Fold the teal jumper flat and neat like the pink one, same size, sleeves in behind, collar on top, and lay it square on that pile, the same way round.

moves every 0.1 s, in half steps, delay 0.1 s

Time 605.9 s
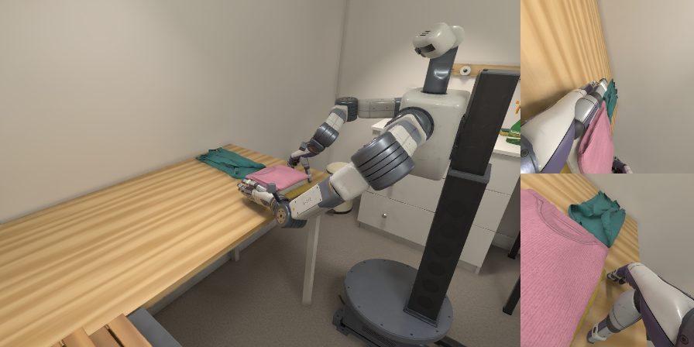C525 R542625525500600500434500575096t515488623i521603625m504606625r488606622l472604602e599569579 L507606482514470594587458474030t555396574i527356597m504347602r482355597l460377585e565555393

hold
hold
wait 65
L506500494
L512498489
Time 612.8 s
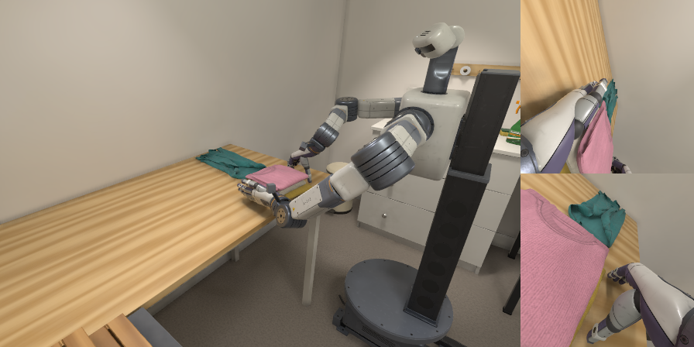C525 R542625525500600500434500575096t515488623i521605624m504606625r488606622l472604602e599569579 L507606482514470594587458474030t555396574i527356597m504347602r482355597l460377585e565554393

L519498485
L521498484
L522498486
L521496488
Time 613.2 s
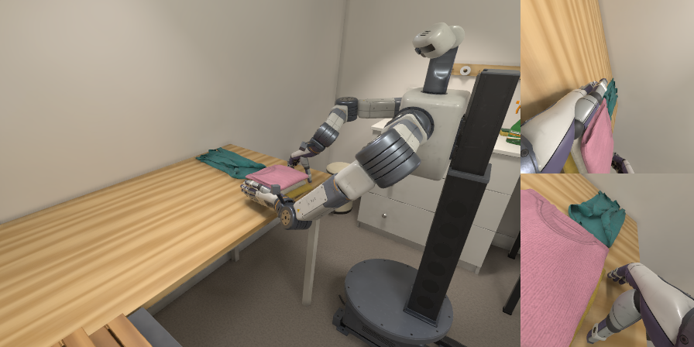C525 R542625525500600500434500575096t515488623i521605624m504606625r488606622l472604602e599569579 L511606479513470594587458474030t555396574i527356597m504347602r482355597l460377585e568552392

L518496495498500501500
L516496502
L515496512
L515498516
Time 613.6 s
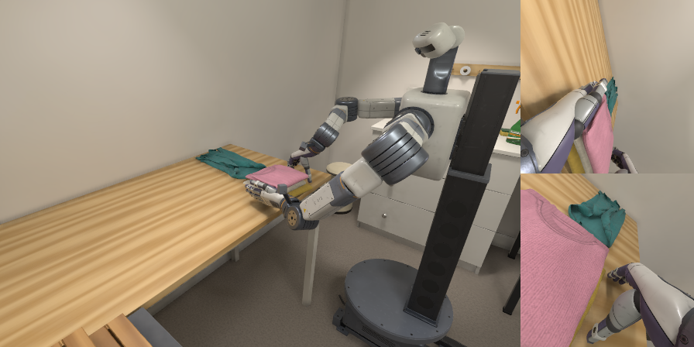C525 R542625525500600500434500575096t515488623i521605624m504606625r488606622l472604602e599569579 L515605478513471595587458475030t555396574i527356597m504347602r482355597l460377585e570550391

L515498516
L512498511
L507498507
hold
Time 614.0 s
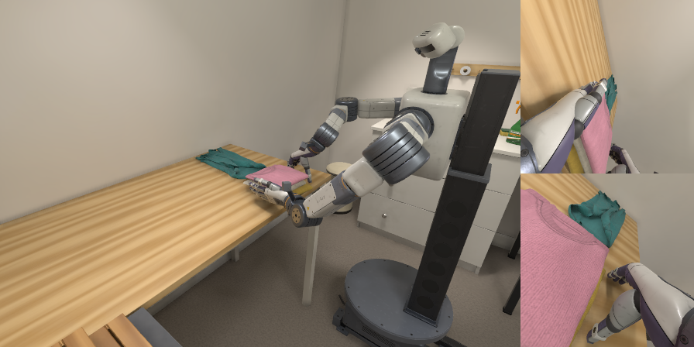C525 R542625525500600500434500575096t515488623i521605624m504606625r488606622l472604602e599569579 L518604481513471595587458475030t555396574i527356597m504347602r482355597l460377585e570550391

hold
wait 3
L501500502
L502500503
L503500505l500501500
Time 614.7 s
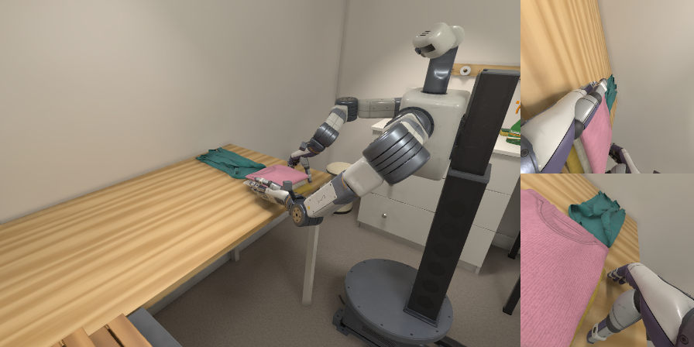C525 R542625525500600500434500575096t515488623i521605624m504606625r488606622l472604602e599569579 L518604482513471595587458475030t555396574i527356597m504347602r482355597l460377585e570550391

L506498506
L507498507l500500499
L507498507l500500501
L507498507r500501501l500499500
